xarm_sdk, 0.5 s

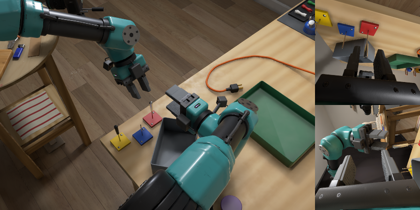R 719 4 159, 0 100 0, 0 0 -100, 54. L 697 126 109, -1 -50 -86, 100 0 -1, 30. Camera 362 -369 810, 38 47 -79, 73 -68 -6
right.set_servo_cartesian([719.0, 3.6, 158.7, -90.2, 0.1, 0.0])
right.set_gripper_position(484)
left.set_servo_cartesian([696.9, 126.3, 108.9, -179.6, 30.2, 90.1])
left.set_gripper_position(271)

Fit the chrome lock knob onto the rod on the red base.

right.set_servo_cartesian([719.0, 3.5, 158.9, -90.2, 0.1, 0.0])
left.set_servo_cartesian([697.9, 150.0, 154.8, -179.6, 30.2, 90.1])
